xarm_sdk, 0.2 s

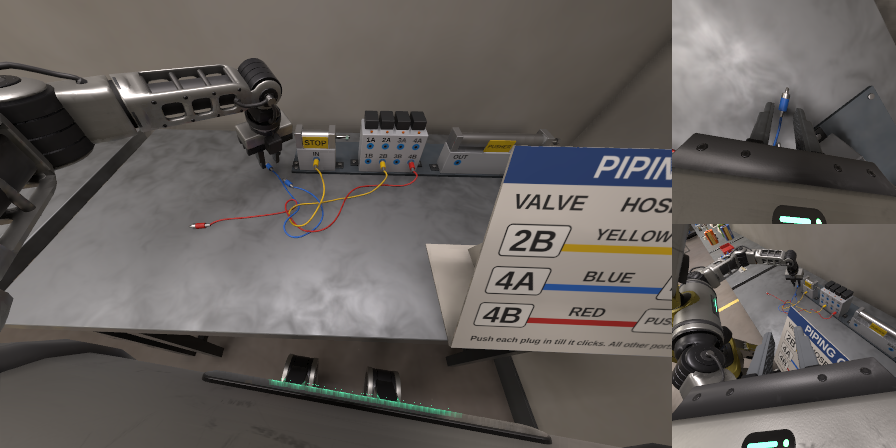R 255 -335 402, 30 83 -47, 94 -34 0, 28. L 564 250 36, 21 22 -95, 71 -70 -1, 28. Base. Head 8 53. Camera 113 11 404, 59 8 -80, 14 -99 0
right.set_servo_cartesian([255.1, -334.9, 401.8, 179.8, -62.2, 70.3])
right.set_gripper_position(217)
left.set_servo_cartesian([564.1, 250.5, 35.8, -179.7, -18.0, 45.2])
left.set_gripper_position(218)
base.move(0.0, 0.0, 0.0)
head.move(8.1, 53.3)

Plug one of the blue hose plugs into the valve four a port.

right.set_servo_cartesian([255.0, -335.0, 402.1, 179.8, -62.2, 70.3])
left.set_servo_cartesian([567.4, 254.3, 19.5, -179.9, -18.1, 45.2])
